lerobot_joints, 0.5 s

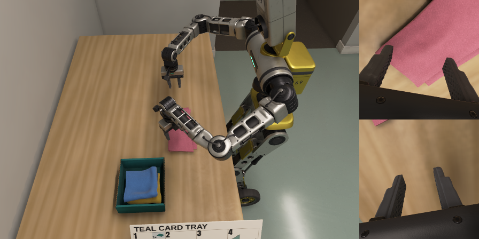R joints 73 39 -82 96 83 -92 -29, 438 -166 103, -11 1 -99, 99 -9 -11, 40. L joints 62 28 -70 86 71 -98 -2, 457 124 71, -12 -1 -99, -82 -57 10, 70. Torso joints 434. Base. Camera 484 865 1128, -4 -61 -79, -100 7 0
{"right_j1.pos": 73.5, "right_j2.pos": 39.3, "right_j3.pos": -82.0, "right_j4.pos": 96.0, "right_j5.pos": 82.6, "right_j6.pos": -91.9, "right_j7.pos": -28.6, "right_grip.pos": 36, "left_j1.pos": 61.9, "left_j2.pos": 27.5, "left_j3.pos": -69.5, "left_j4.pos": 85.7, "left_j5.pos": 70.6, "left_j6.pos": -98.0, "left_j7.pos": -2.0, "left_grip.pos": 64, "t1.pos": 434.3, "forward.pos": 0.0, "left.pos": 0.0, "turn_left.pos": 0.0}

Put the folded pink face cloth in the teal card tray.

{"right_j1.pos": 72.5, "right_j2.pos": 52.2, "right_j3.pos": -80.3, "right_j4.pos": 105.9, "right_j5.pos": 82.3, "right_j6.pos": -91.1, "right_j7.pos": -27.3, "right_grip.pos": 36, "left_j1.pos": 60.5, "left_j2.pos": 25.8, "left_j3.pos": -69.6, "left_j4.pos": 89.1, "left_j5.pos": 67.5, "left_j6.pos": -98.0, "left_j7.pos": 19.5, "left_grip.pos": 64, "t1.pos": 434.2, "forward.pos": 0.0, "left.pos": 0.0, "turn_left.pos": 0.0}
